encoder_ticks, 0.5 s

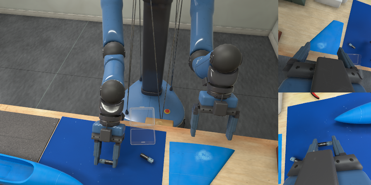R joints -14 57 56 -10 -71 13, 845 -64 46, 68 0 -73, 0 -100 0, 49. L joints 2 59 80 0 -110 0, 752 243 146, 47 2 -89, 5 -100 0, 94. Torso joints 545. Camera 1119 84 702, -66 -10 -74, -16 99 0
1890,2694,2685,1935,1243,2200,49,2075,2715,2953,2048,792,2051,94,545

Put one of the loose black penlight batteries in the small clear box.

1815,2611,2933,1966,997,2160,35,2075,2715,2954,2048,791,2051,94,545
